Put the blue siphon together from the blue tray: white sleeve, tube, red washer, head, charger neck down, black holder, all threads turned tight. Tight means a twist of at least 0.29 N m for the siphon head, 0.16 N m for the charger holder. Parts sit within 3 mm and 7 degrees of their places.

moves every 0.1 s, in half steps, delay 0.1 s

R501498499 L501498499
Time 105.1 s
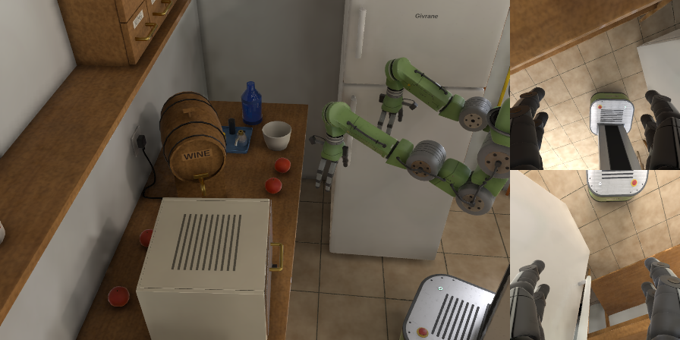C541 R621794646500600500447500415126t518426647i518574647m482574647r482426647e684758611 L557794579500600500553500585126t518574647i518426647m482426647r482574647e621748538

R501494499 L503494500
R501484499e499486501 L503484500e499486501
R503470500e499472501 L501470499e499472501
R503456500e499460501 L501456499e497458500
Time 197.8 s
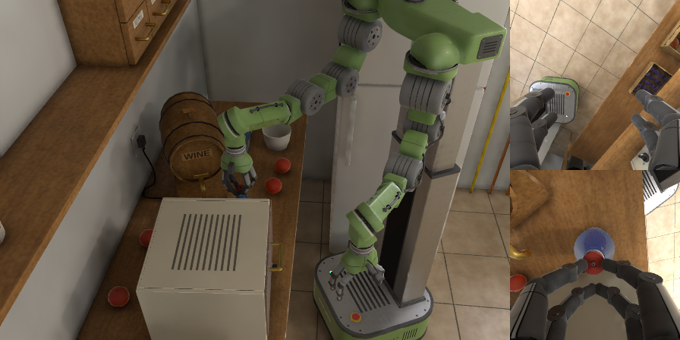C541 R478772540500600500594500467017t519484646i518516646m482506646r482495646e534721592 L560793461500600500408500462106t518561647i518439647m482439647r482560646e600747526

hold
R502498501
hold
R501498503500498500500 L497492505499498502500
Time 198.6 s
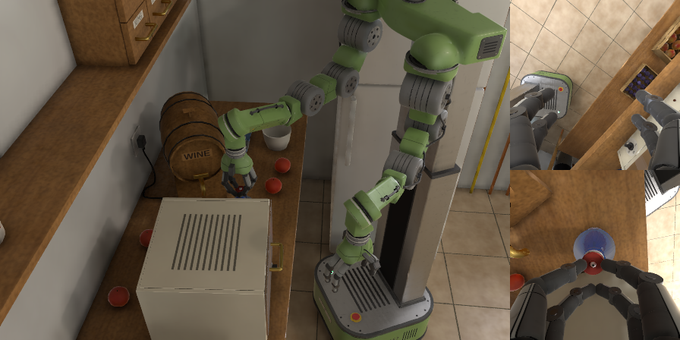C541 R478772539500600501595500469019t519481645i518516645m482509645r482491645e534722592 L554784465494600497412494452106t518561647i518439647m482439647r482560646e600745527

Ri500513501 L444404540495468520500
R503494506 L443404541496468519500
R509474521500506500500t500499500 L441404540496468519500
R518456542500516500500 L442408543495470520500
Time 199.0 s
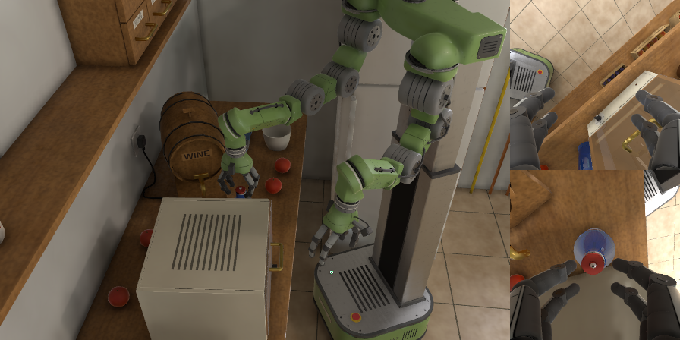C541 R479772540500600501595500468047t518469646i518531646m482530647r482470647e534722592 L542764473482598491427480434106t518561647i518439647m482439647r482560646e599742529

R532464570500526500500 L441416552497468521500
R540486596500532500500 L441426565499468522500
R545498608500536500500 L438444578499468522500
R542502610501538498500 L440462588501470523500e486516522
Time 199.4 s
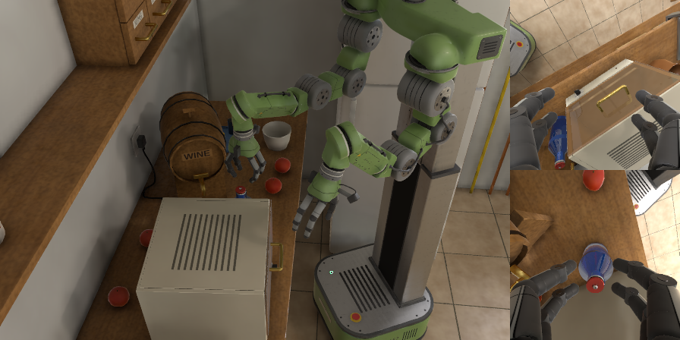C541 R485766555499600500587501451047t518469646i518531646m482531647r482469647e541723601 L529748483471594483448469420106t518561647i518439647m482439647r482560646e595739530

R535506609501538498500e528502541 L437480596504470525500e492524527
R526514609502538497500 L440492599506472526500
R515520609501538498500e525508537 L440500599506472526500e494530531
R505526610501538498500 L441500602504472525500
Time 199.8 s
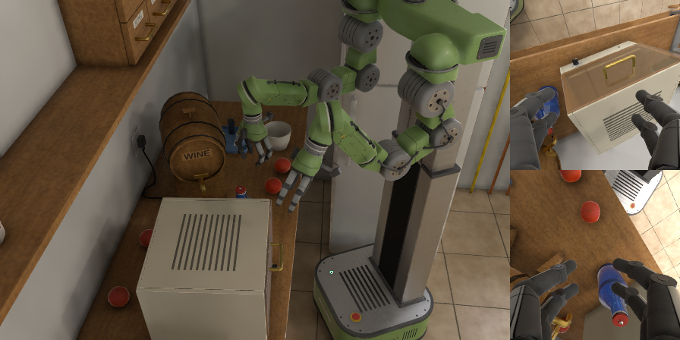C541 R491768577500600500571500429047t518469646i518531646m482531647r482469647e551726616 L515744503459588477472464411106t518561647i518439647m482439647r482560646e592743535

R494532609500538500500 L443502603504474525500
R488536608502536501500 L442500603506474526500
R483536605503536499500 L441502602506472526500
R481536604503536499500 L443508601508472527500
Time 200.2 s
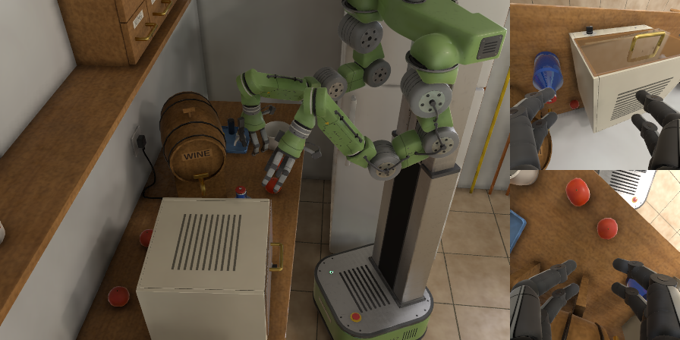C541 R489774599500600500550500413047t518469646i518531646m482531647r482469647e557732626 L503745524449581470496464407106t518561647i518439647m482439647r482560646e589749542

R479536603500536500500 L453522593508474527500
R482538602502536501500 L466540582508474530500
R482536602502536501500 L484564566510474531500
R482534602502536501500e497508514 L498584554512476532500e555550503
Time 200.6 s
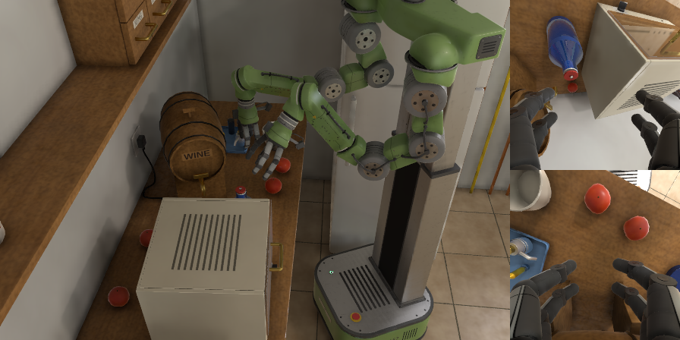C541 R484782620501600500525500403047t518469646i518531646m482531647r482469647e558736633 L493751542440571463522470407106t518561647i518439647m482439647r482560646e585756549

R481534599502536501500 L510600540512478532500
R481534599502534501500 L519610531512480532500
R481536599502534501500 L522614526513480530500
R480536601502536501500 L520612525513482530500
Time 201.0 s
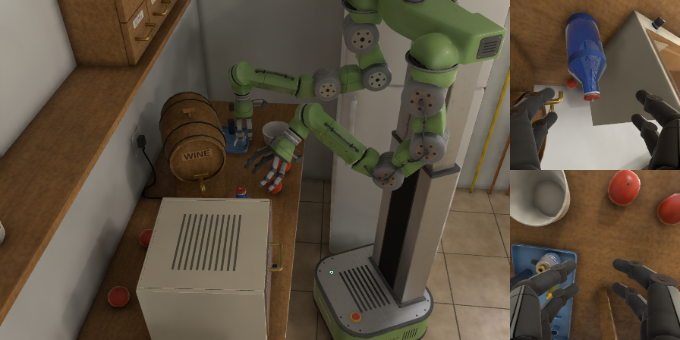C541 R480790641501600500500500400047t518469646i518531646m482531647r482469647e556738638 L494771551432560458541484410106t518561647i518439647m482439647r482560646e598766549

R480536601502536501500 L520604522512482527500
R481534599502536501500 L519588520510486524500
R482532590502532501500 L512552511506492515500
R485526576502528501500 L507520504
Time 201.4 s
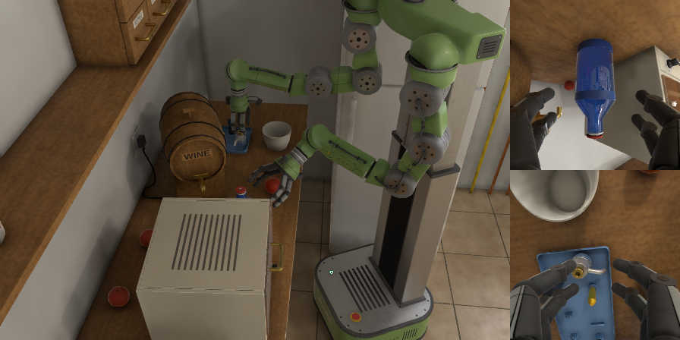C541 R476798662501600499475500403047t518469646i518531646m482531647r482469647e551740644 L497791555427551454553498415106t518561647i518439647m482439647r482560646e608771545

R492514543501516503500
R498502515
hold
R502496497502500501500
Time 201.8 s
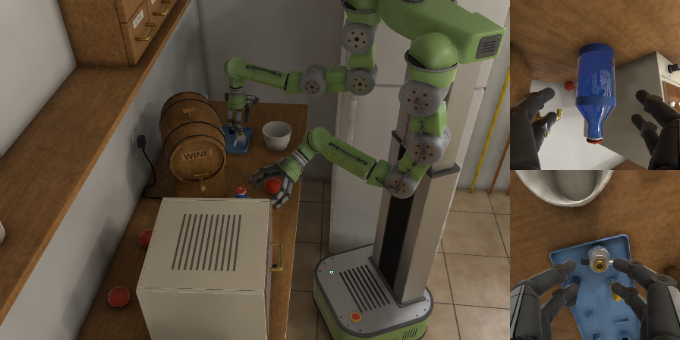C541 R474801671501600499465499406047t518469646i518531646m482531647r482469647e547740648 L498792556427550454553499415106t518561647i518439647m482439647r482560646e609771544

R502498497
hold
R502500497
R501500494 L502498497
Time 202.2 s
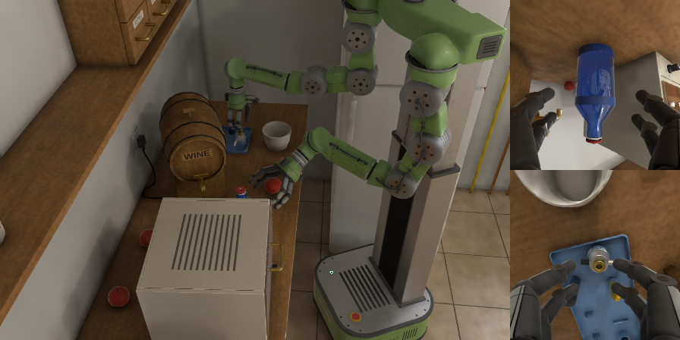C541 R474801670500600500465500406047t518469646i518531646m482531647r482469647e547740648 L498792555427550454553499415106t518561647i518439647m482439647r482560646e609771544

hold
hold
hold
R503516495500506500500 L479516484
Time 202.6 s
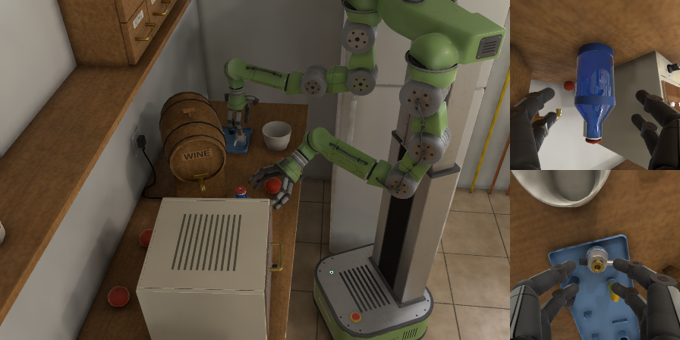C541 R474801670500600500465500406047t518469646i518531646m482531647r482469647e548741648 L498792555427550454553499415106t518561647i518439647m482439647r482560646e609771544

R502534492500512500500 L455534470
R502550492500510500500 L442544461
R500554496 L440542460502500501500
R501554498 L445540460
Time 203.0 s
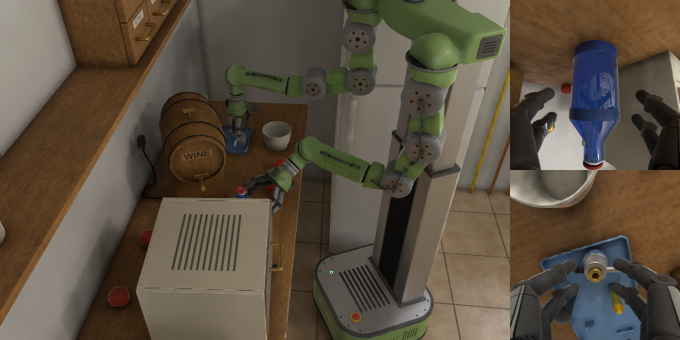C541 R474809669501600500460500408047t518469646i518531646m482531647r482469647e548743647 L488799549427550454553499415106t518561647i518439647m482439647r482560646e605772546

R503548499 L452534467
R505530498 L473520478
hold
hold
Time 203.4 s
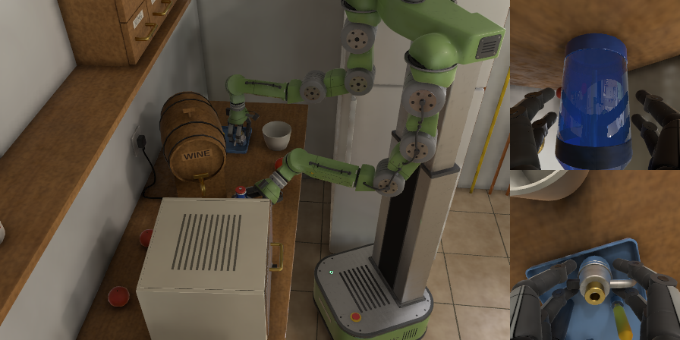C541 R474817669501600500460500408047t518469646i518531646m482531647r482469647e547746647 L480805543427550454553500415106t518561647i518439647m482439647r482560646e599771547

R503496499 L503498499
Rt500502500i500498500m500497500r500503500
R500498500t500505500i500496500m500495500r500505500
Ri500496500m500495500r500505500
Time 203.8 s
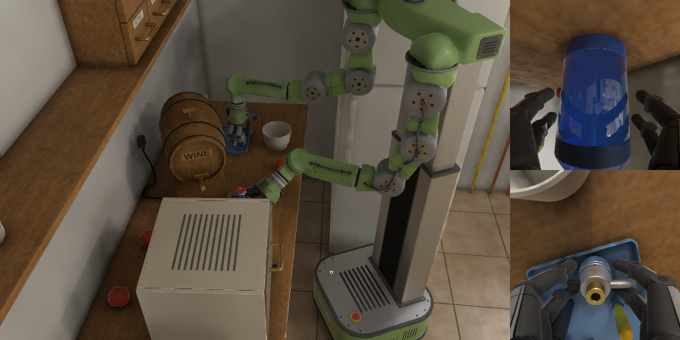C541 R474817669500600500460500408045t518470646i518531646m482529647r482470647e547746647 L480805544427550454553500415106t518561647i518439647m482439647r482560646e599771547

R500496500t500505500i500496500m500495500r500505500
Rt500504500i500496500m500495500r500505500
Rt500504500i500496500m500495500r500505500
Rt500504500i500496500m500495500r500505500
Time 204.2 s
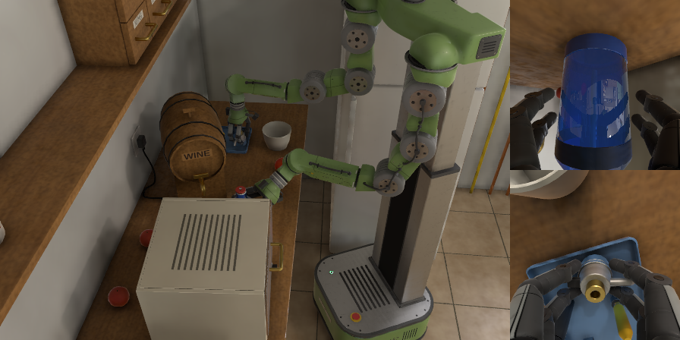C541 R473817669500600500460500408034t518476646i518526646m482523647r482477647e547746647 L480805544427550454553500415106t518561647i518439647m482439647r482560646e599771547

Rt500502500i500496500m500500499r500501500
Ri500499500m500498499r500502499
Rt500511496i500485495m500483494r500517494
Rt500520492i500472488m500470487r500530487
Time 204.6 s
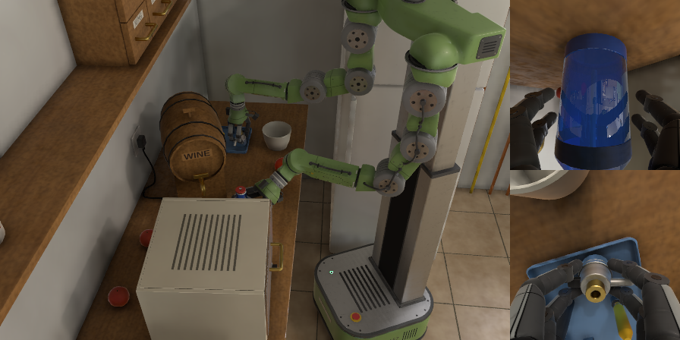C541 R473817669500600500460500408031t518477647i518524647m482523646r482478647e547746647 L480805544427550454553500415106t518561647i518439647m482439647r482560646e599771547

Ri500473489m500471488r500528488
R503492499i500473489
R503470499t499519492m500474489
R501444498m500475489
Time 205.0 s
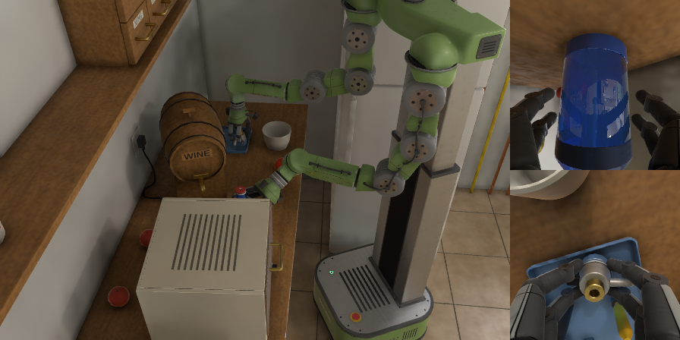C541 R474816669501600500460500408028t519479646i518522646m482519645r482482646e547746647 L480805544427550454553500415106t518561647i518439647m482439647r482560646e599771547

R503432499t499521492i500471488m500473488r500526488
R504436497t499522491i500469487m500471487r500528487
R503460499t499524489i500466484m500468484r500531484
R501484498t499526488i500464482m500466483r500534482
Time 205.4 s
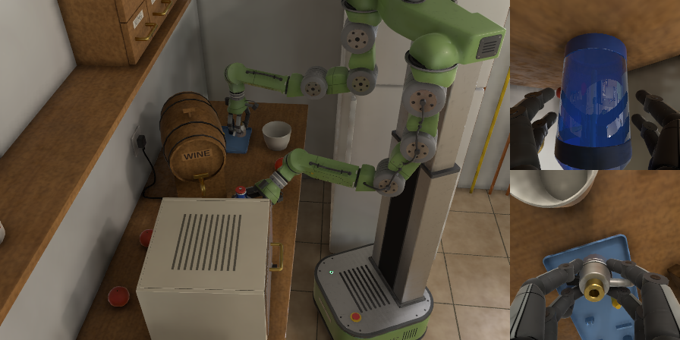C541 R473804669500600500460500408027t519479646i518522646m482518645r482482646e548742647 L480805543427550454553500415106t518561647i518439647m482439647r482560646e599771547

hold
hold
R507482467502486501500i500465483m500468484r500532483 L503498499t500497500i500503500m500503500r500497500
R514464434501472503500t498524489i501466484m501469485r501531484 L504496500t500494500i500505500m500505500r500495500
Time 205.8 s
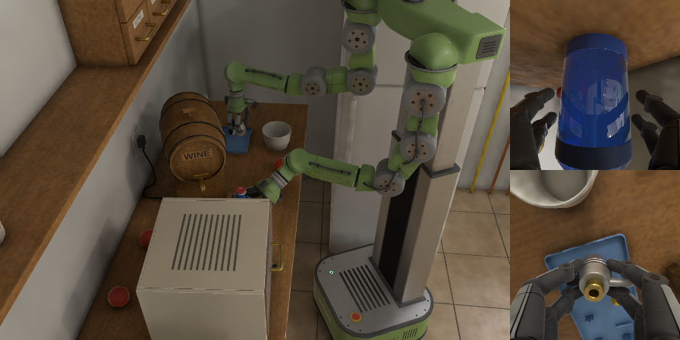C541 R473803669501600500460500408027t520479646i518522646m482518645r482482646e547741647 L480805544427550454553500415106t518561647i518439647m482439647r482560646e599771547

R519454412501464503500i501467485m501470486r501530485 L505498498t500495500i500505500m500505500r500495500
R519454408501462503500t499523490i501468485m501471486r501529485 L504500497t500497500i500505500m500505500r500494500
R517454404499460502500t499523490i501468485m501471486r501529486 L502500497i500505500m500505500r500494500
R516454406499460502500i501469485m501472486r501528486e516496475 Lt500498500i500505500m500505500r500494500
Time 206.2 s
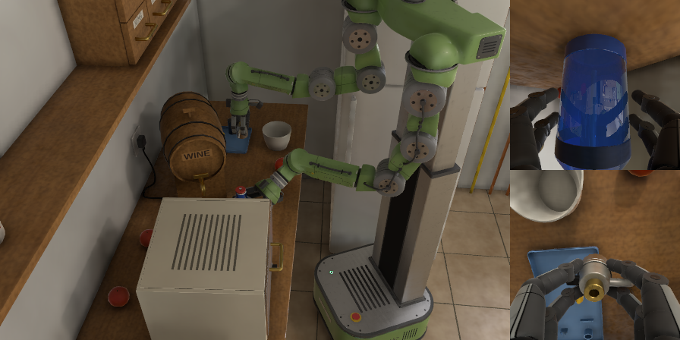C541 R476794651498600501485500401027t520479646i518522646m482518646r482482646e553740641 L480805544427550454553500415094t518555647i518445646m482445646r482554646e599771547

R516452406499460502500t498522490i501469486m501472487r501528486e514502476 Lt500497500i500505500m500505500r500494500e500504500
R520452403499458502500i501469486m501472487r501528486e509502475 Lt500496500i500505500m500505500r500494500
R522448400500458500500e506496476 Lt500496500i500505500m500505500r500494500e500498500
R525448397500460500500i501469486m501472487r501528486e504492477 Lt500496500i500501500m500505500r500499500
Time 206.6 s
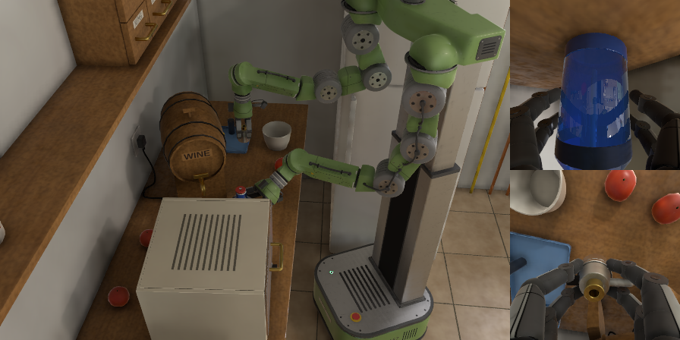C541 R480785631496600500514501401027t519479646i518522646m482518646r482482646e557740636 L480805544427550454553500415086t518552647i518450646m482451646r482548646e599772547

R526446396500460500500i501469486m501472487r501528487e500486475 Lt500496500m500501500
R527446394500458500500i501469486m501472487r501527487e497484473 Lt500499500
R525444393500458500500i501469486m501473487r501527487e490484469 Lt500492500i500515500m500514500r500486500
R524446395500460500500i501469486m501473488r501527487 Lt500483499i500529497m500529497r500472497
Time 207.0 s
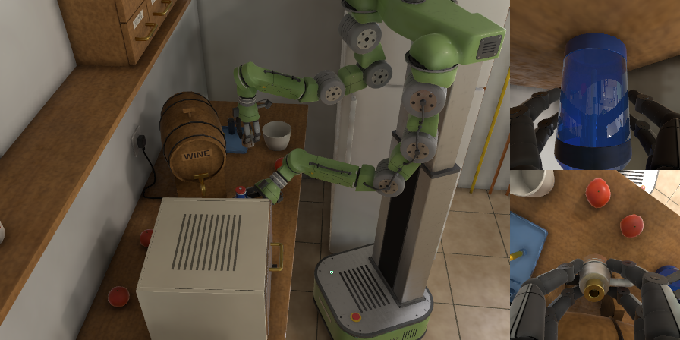C541 R484774610495600500542502409027t519479646i518522646m482518646r482482646e558737631 L480805543427550454553500415084t518549647i518450646m482451646r482547646e599771547

R523448396500460500500i501469486m501473488r501527487 Lt500475497i500539493m500539493r500463493
R523450396500460500500i502469486m502473488r502527487 Lr500463492
R518458398500460500500i502469486m502473487r502527487 Lm500536493
R509468402500460500500i502469486m502473487r502527487
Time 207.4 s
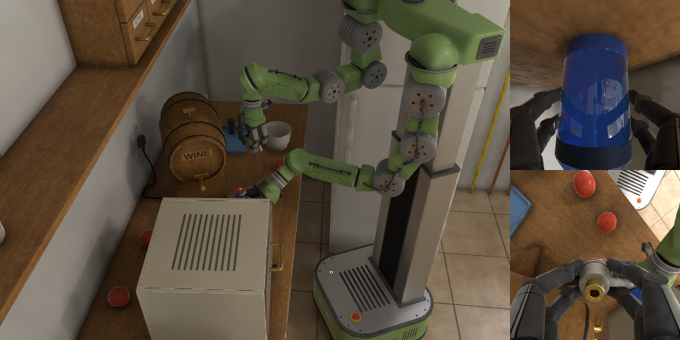C541 R489764589495600500566503425027t519479646i518522646m482518646r482482646e555731624 L480805543427550454553500415080t518548646i518453646m482454647r482546646e599771547

R496480404500460500500i502469486m502473487r502527487
R488492406501460498500i502469486m502473487r502527487
R482500410499460497500i502469486m502473487r502527487e458484444
R478504412499460497500i502469486m502473487r502527487e456476443
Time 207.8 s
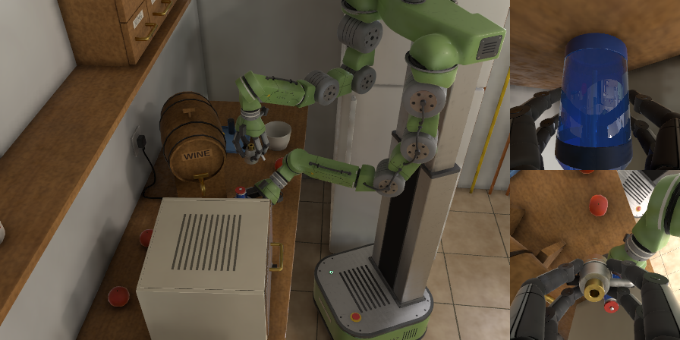C541 R487761569497600500585503447027t519479646i518522646m482518646r482482646e548727613 L480805543427551454553500415079t518548646i518453646m482454647r482546646e599771547

R477508414501460498500i502469486m502473488r502527487e457472442
R477508414501460498500i502469486m502473488r502527487e460474441
R478506421500464500500i502469486m502473488r502527487
R482504433498462499500i502469486m502473488r502527487
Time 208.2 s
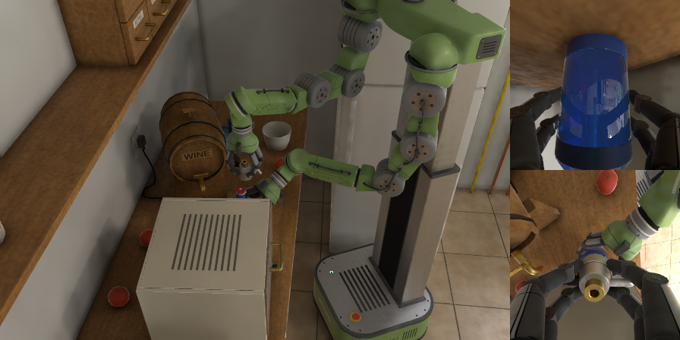C541 R482763550500600501596500474027t519479646i518522646m482518646r482482646e540721601 L480805543427551454553500415079t518548646i518453646m482454647r482546646e599771547

R490502460498438499500i502469485m502473487r502527487
R496500486497410501500i502469486m502473487r502527487
R501500503497394501500i502469485m502473487r502527487
R502498505499392502500i502469485m502473487r502527487
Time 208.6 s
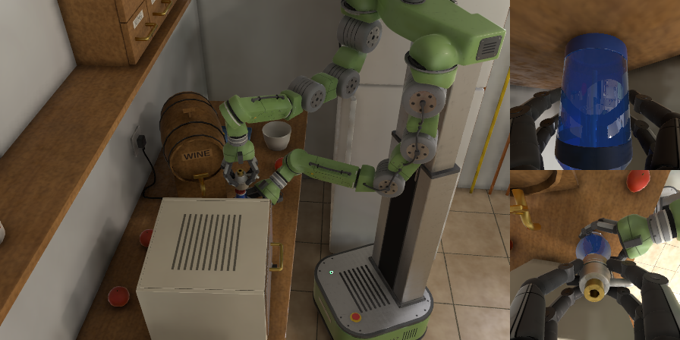C541 R480764543500600500597499524027t519479646i518522646m482518646r482482646e535720594 L480805543427551454553500415079t518548646i518453646m482454647r482546646e599771547

R502498505499392502500i502469485m502473487r502527487e498512499
R501498503499392502500i502469486m502473488r502527487
R503498502500392500500i502469486m503473488r503527487
R503498502500398500500i503469485m503473487r503527487
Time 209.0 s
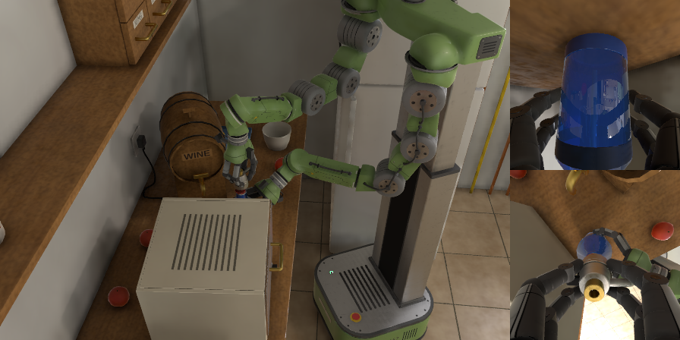C541 R480764543500600500552500585027t519479646i518522646m482518646r482482646e535723594 L480805543427551454553500415079t518548646i518453646m482454647r482546646e599771547

R502498501500434500500i503469485m503473487r503527487
Ri503469485m503473487r503527487
R503496502500496500500i503469486m503473488r503527487
Ri503469486m503473488r503527487
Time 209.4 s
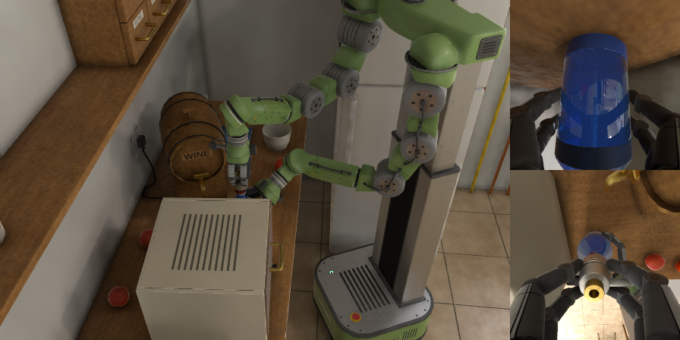C541 R480764543500600500516500599027t519479646i518522646m482518646r482482646e534725593 L480805543427551454553500415079t518548646i518453646m482454647r482546646e599771547

Ri503469485m503473487r503527487
Ri503469485m503473487r503527487
Ri503469485m503473487r503527487
R503498504i503469486m503473488r503527487
R502496505i503469485m503473488r503527487
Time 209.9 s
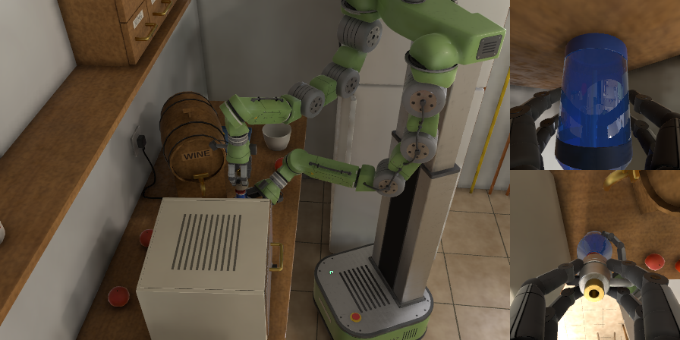C541 R480764543500600500515500599027t519479646i518522646m482518646r482482646e534725593 L480805543427551454553500415079t518548646i518453646m482454647r482546646e599771547

Ri503469485m503473488r503527487
Ri503469485m503473488r503527487
R503498502i503469485m503473488r503527487
Ri503469485m503473488r503527487
R502504501i503469485m503473488r503527487
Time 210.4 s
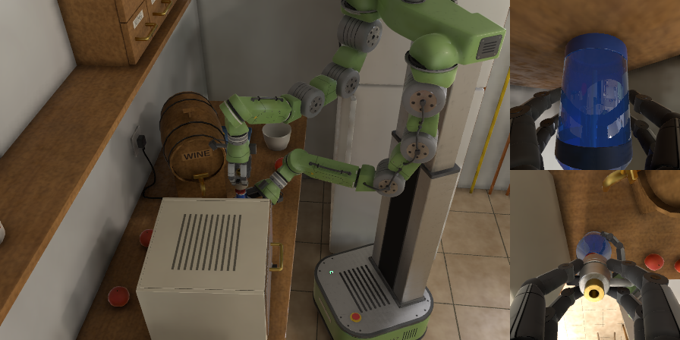C541 R480764544500600500516500599027t519479646i518522646m482518646r482482646e534725593 L480805543427551454553500415079t518548646i518453646m482454647r482546646e599771547

R501514498i503469485m504473488r503527487
R501522498i503469485m504473488r504527487
R501526498499498502500i504469485m504473488r504527487
R502520501499494502500i504469485m504473488r504527487
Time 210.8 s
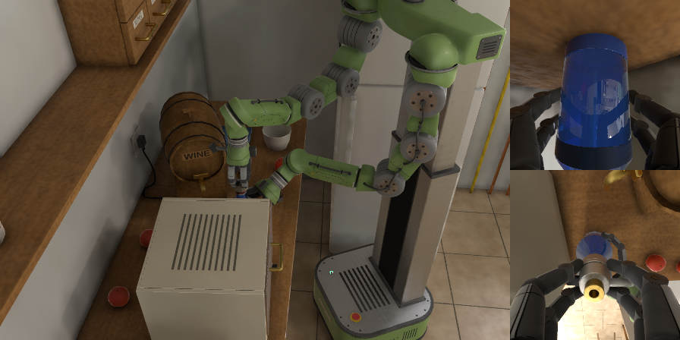C541 R480767543500600500516500599027t519479646i518522646m482518646r482482646e534727593 L480805543427551454553500415079t518548646i518453646m482454647r482546646e599771547

R503510502500492500500i504469485m504473488r504527487
R503500502500492500500i504469485m504473488r504527487
R503498502500492500500i504469485m504473488r504527487
R503498502500492500500i504469485m504473488r504527487
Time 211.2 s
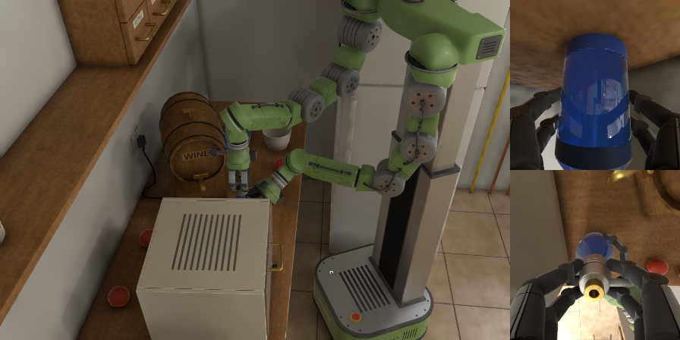C541 R480770543500600500511500599027t519479646i518522646m482518646r482482646e534729593 L480805543427551454553500415079t518548646i518453646m482454647r482546646e599771547

R502500501500490500500i504469485m504473488r504527487
R502498501499490502500i504469485m504473488r504527487
R503498504499492502500i504469485m504473488r504527487
R503498504500492500500t498523490i504469485m504473488r504527488
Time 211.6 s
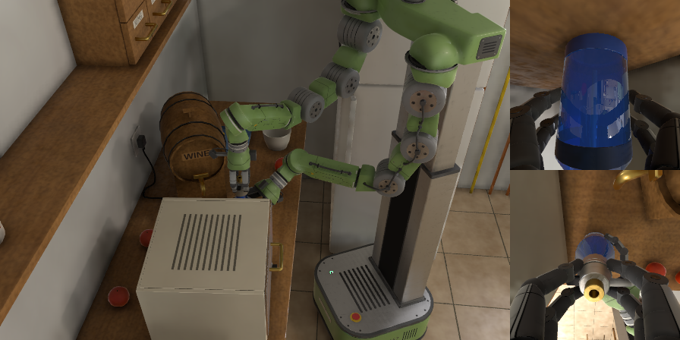C541 R480770543500600500504500600027t519479646i518522646m482518646r482482646e534730593 L480805543427551454553500415079t518548646i518453646m482454647r482546646e599771547

R503500502500490500500i504469485m504473488r504527488
R502500501500490500500i504469485m504473488r504527488
R503500502500492500500i504469485m504473488r504527487
R503502502500492500500i504469485m504473488r504527487
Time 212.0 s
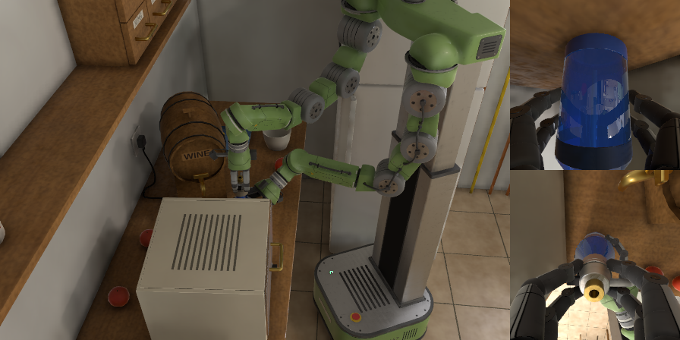C541 R480770543500600500498500600027t519479646i518522646m482518646r482482646e534730593 L480805543427551454553500415079t518548646i518453646m482454647r482546646e599771547

R503508502500494500500i504469485m504473488r504526487
R503510502500496500500i504469485m504473488r504526488
Ri504469485m505473488r505526488
Ri504469485m505473488r505526488
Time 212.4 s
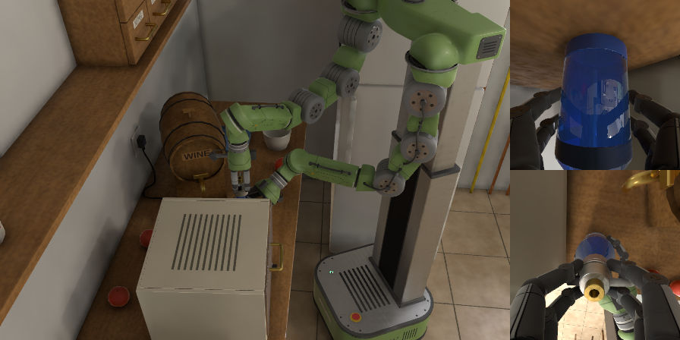C541 R480771543499600499493501600027t519479646i518522646m482518646r482483646e534731593 L480805543427551454553500415079t518548646i518453646m482454647r482546646e599771547

Ri504469485m505473488r505526488
Ri504469485m505473488r505526488
R503510502t499512496i502483494m503486495r503514495
R503510502502504501500t500501500i500499500m500499500r500501500
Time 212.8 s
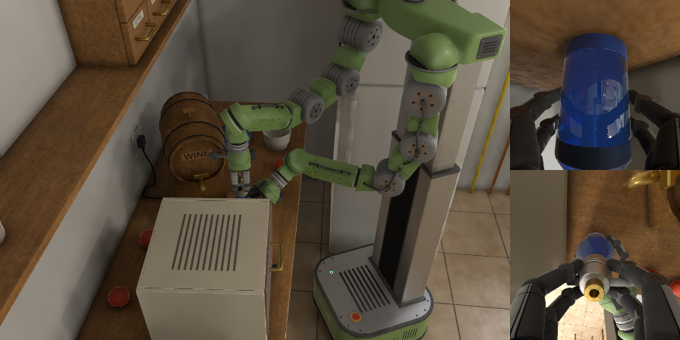C541 R480771543500600499493501600027t519479646i518522646m482518646r482483646e534731593 L480805543427551454553500415079t518548646i518453646m482454647r482546646e599771547

Rt500499500i500501500m500501500r500499500
R505510503500500500500t500498500i500501500m500501500r500499500
R503504504500496500500t500498500i500501500m500501500r500499500
R498504503t500497500i500501500m500501500r500497500
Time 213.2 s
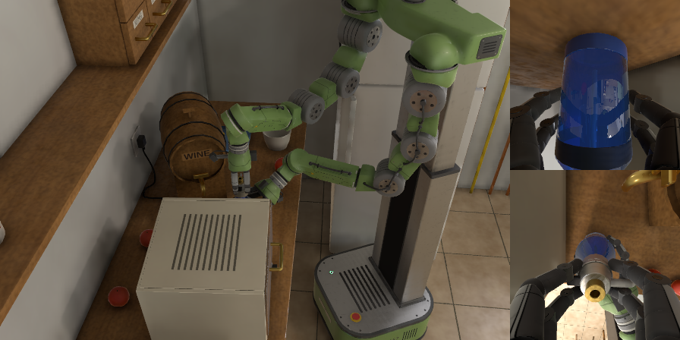C541 R480772543499600499494501600032t519477646i518525646m482521646r482481646e535732593 L480805543427551454553500415079t518548646i518453646m482454647r482546646e599771547

Rt499492500i500507500m500509500r500489500
R496504503t499490500i500507500m500511500r500487500
Ri500504501m500511500r500488501
Rt500499500m500504500r500496500
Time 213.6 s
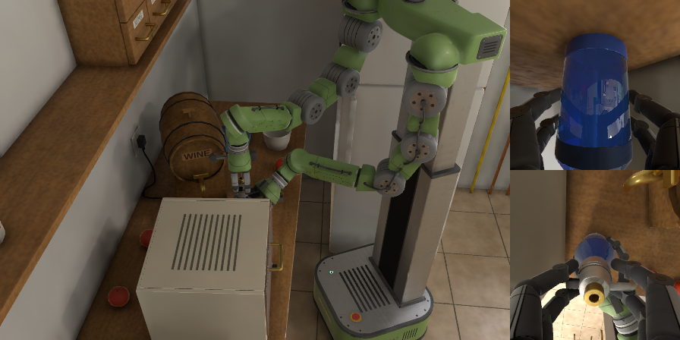C541 R479772543500600500493500600044t519470646i518530646m482528646r482472646e534732593 L480805543427551454553500415079t518548646i518453646m482454647r482546646e599771547

Ri500499500m500502500r500501500
R503498502500502500500t500504500i500495499m500496500r500504500
R504498500500504500500t500504501i500495500r500504501
R504498500500506500500t500504500i500495500m500495500r500504500
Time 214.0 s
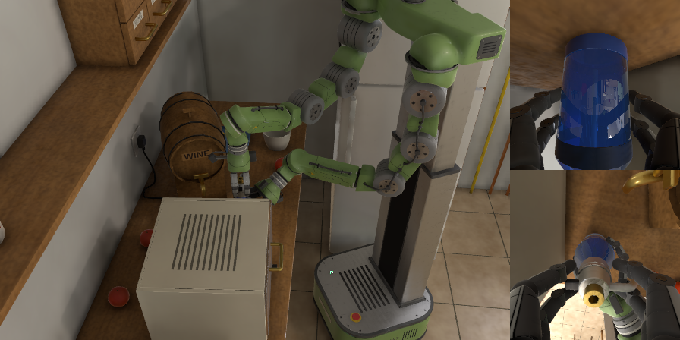C541 R479772543500600500493500600045t518469646i518530646m482532646r482469646e534732593 L480805543427551454553500415079t518548646i518453646m482454647r482546646e599771547

R504498500500506500500t500504500i500496500m500495500r500505500
R503498502500506500500t500505500i500495500m500496500r500505500
R503498502500506500500i500495500m500496500r500505500
R503498502500528500500t500505500i500499500m500496500r500505500
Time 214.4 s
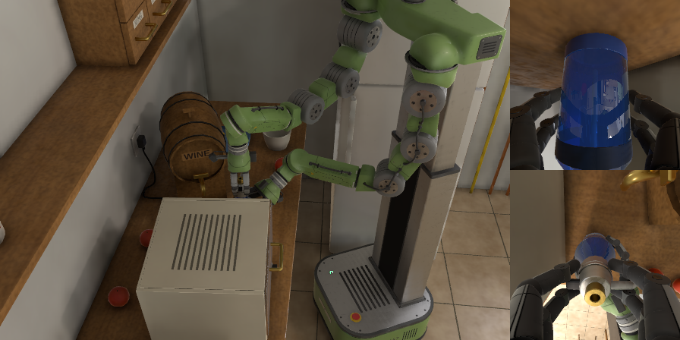C541 R480772543500600500498500600034t519475646i518524646m482526646r482474646e534731593 L480805543427551454553500415079t518548646i518453646m482454647r482546646e599771547

R503498502500568500500t500499500i500501500m500496500r500505500
R504498500500600500500t500499500m500496500r500499500
R504500500500610500500t500510497i500484495m500487496r500513496
R503500502500612500500t500522492i500470488m500473489r500527488
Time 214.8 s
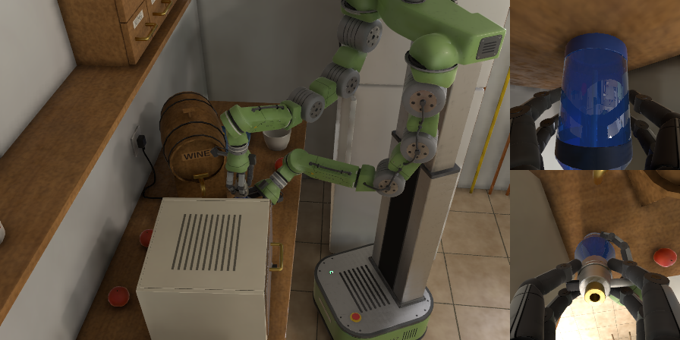C541 R480772543500600500539500592034t519475647i518525647m482523647r482477647e535729594 L480805543427551454553500415079t518548646i518453646m482454647r482546646e599771547

R502498501500612500500t500529487i500460480m500465481r500538480
R502498501500612500500m500467483r500536481
R503498502499610502500
R503498502499610502500
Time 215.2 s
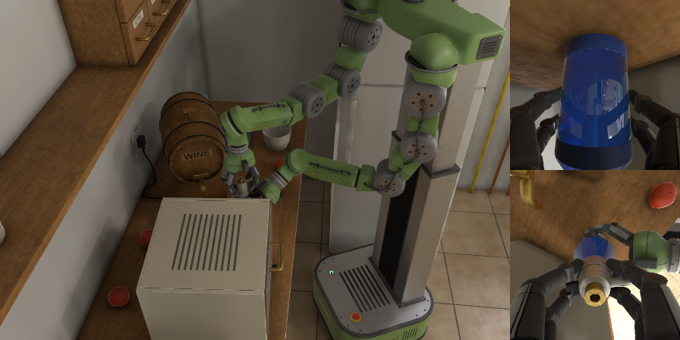C541 R480773543500600500593500537027t519479646i518522646m482519645r482480646e535725594 L480805543427551454553500415079t518548646i518453646m482454647r482546646e599771547

R503498502500612500500e497486498
R503498502500612500500
R502498501500612500500
R502498501500612500500
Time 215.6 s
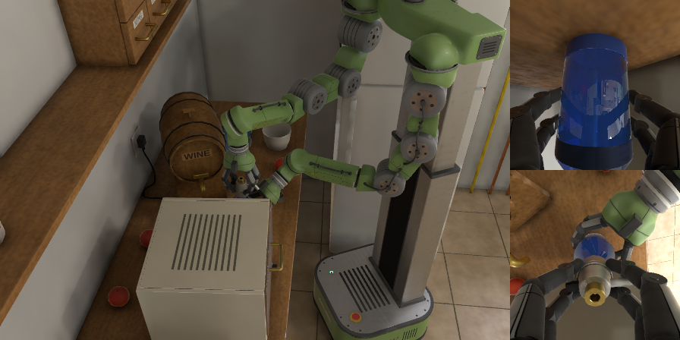C541 R480773543500600500591500459027t520479646i518522646m482519645r482480646e536722595 L480805543427550454553500415079t518548646i518453646m482454647r482546646e599771547

R503498502500612500500e497486498
R503498502500610500500
R504498500500610500500e498496499
R504498500500612500500e498496499
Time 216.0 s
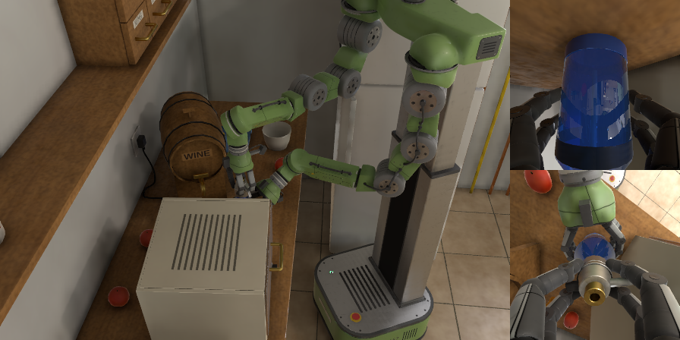C541 R480773543500600500535500406027t520479646i518522646m482519645r482480646e536719595 L480805543427550454553500415079t518548646i518453646m482454647r482546646e599771547

R504498500500612500500e496502500
R503498502498612499500e498500499
R503498502498612499500e498500499
R504498500501612498500e498498499
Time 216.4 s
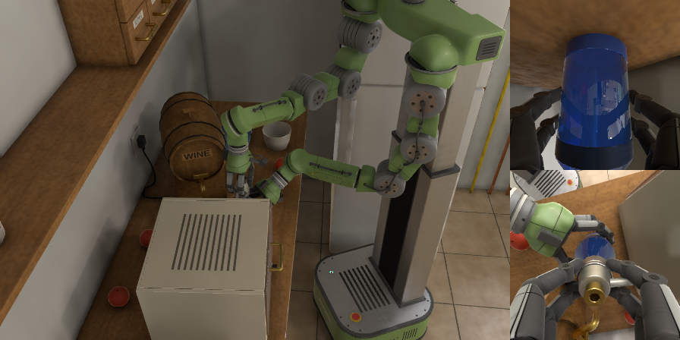C541 R480773543500600500457500410027t520479646i518522646m482519645r482480646e536719595 L480805543427550455553501415079t519548646i518453646m482454646r482546646e599772547

R503498499501612498500e497498496
R503498499500612500500e497502498
R504498500500612500500
R505498498498612499500e498500499 Le497500501
